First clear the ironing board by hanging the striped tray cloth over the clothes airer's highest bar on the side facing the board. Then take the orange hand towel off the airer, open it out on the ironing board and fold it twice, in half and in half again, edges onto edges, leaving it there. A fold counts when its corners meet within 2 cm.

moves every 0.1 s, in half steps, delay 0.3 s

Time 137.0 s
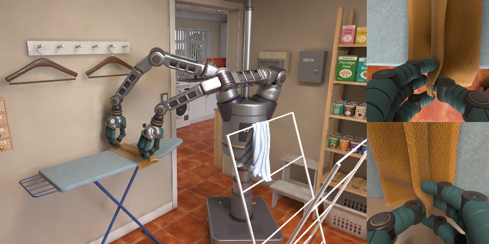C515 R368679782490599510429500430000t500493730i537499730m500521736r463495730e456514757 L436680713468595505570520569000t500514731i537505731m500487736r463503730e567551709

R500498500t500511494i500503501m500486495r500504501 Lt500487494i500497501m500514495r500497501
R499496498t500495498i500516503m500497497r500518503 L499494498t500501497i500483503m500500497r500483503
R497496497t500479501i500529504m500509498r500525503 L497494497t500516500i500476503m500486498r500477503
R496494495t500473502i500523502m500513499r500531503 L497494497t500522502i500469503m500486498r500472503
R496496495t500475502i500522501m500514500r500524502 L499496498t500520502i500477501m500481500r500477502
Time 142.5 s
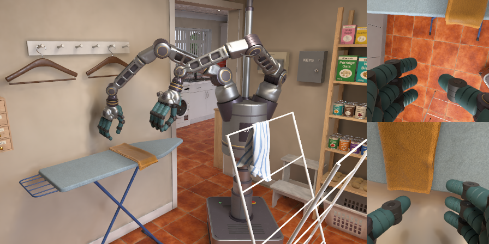C515 R368654763490597522437511423070t500450732i537548735m500548734r463548735e466500739 L468616676466593488556531577042t500536732i537466734m500466735r463466735e603495688

R535492476514490499500 L579430461501490494500e550472492
R538494471514490499500 L582432458501490492500e550474495
R543496470516490497500 L582432461501490492500e547474497
R544494469517488499500 L583432465504490492500
R547496466519488498500 L586434463504490492500
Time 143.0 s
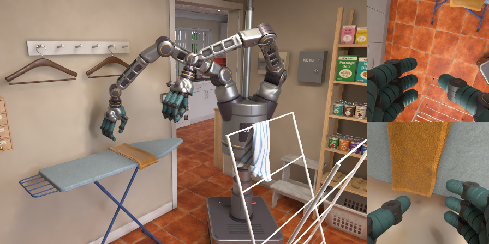C515 R376652757488594532444520420070t500450732i537548735m500548734r463548735e473496727 L491597663471594483550530581042t500536732i537466734m500466735r463466735e625479687

R552496462519488498500 L587436464505488493500
R553498461519486498500 L587436467505488493500
R553496461520486499500 L589436466505488491500e545484502
R556498461522486498500 L589436466505490491500
R555498460522486498500 L589438466506490492500
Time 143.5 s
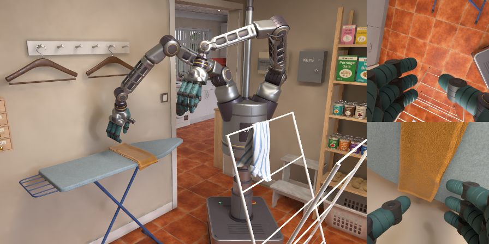C515 R388652748485589543453532418070t500450732i537548735m500548734r463548735e483496711 L513581653477596483543526586042t500536732i537466734m500466735r463466735e642470688

R553498461522486498500 L587436467506488492500
R555498463519488498500 L587436467505488491500
R556498461519486498500 L587436467504488492500e535490505
R556500461522486498500 L590438467505490493500
R559504459522486498500 L594442466505488493500
